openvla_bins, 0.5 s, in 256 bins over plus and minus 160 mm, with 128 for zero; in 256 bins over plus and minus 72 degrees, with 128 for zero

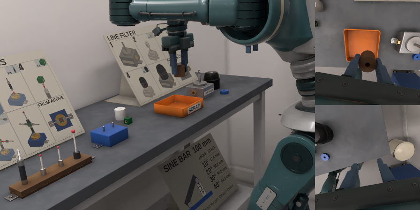R 392 -232 1595, 8 95 30, 69 -27 67, 47. L 77 -123 1334, 8 95 30, 75 -25 61, 38. Base. Camera 428, -8 -95 -30

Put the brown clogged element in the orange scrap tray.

128 128 128 128 128 128 110 125 180 131 128 130 128 65 128 128 128
